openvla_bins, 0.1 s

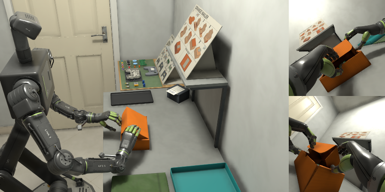R -66 207 1554, 33 -16 93, 14 -97 -21, 53, tips 15 17 124, 21 85 125, 4 85 125, -12 85 122, -27 87 110. L -159 175 1646, 79 58 21, -60 63 49, 40, tips 15 -19 125, 21 -74 126, 4 -74 125, -13 -75 121, -27 -77 109. Base. Camera 1850, -1 -86 -52

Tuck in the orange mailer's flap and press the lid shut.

128 128 128 128 128 128 225 128 129 128 128 128 128 128 128 128 128 128 128 128 128 128 131 129 129 128 131 123 107 128 128 128 128 128 128 128 128 128 128 128 128 128 128 128 128 128 128
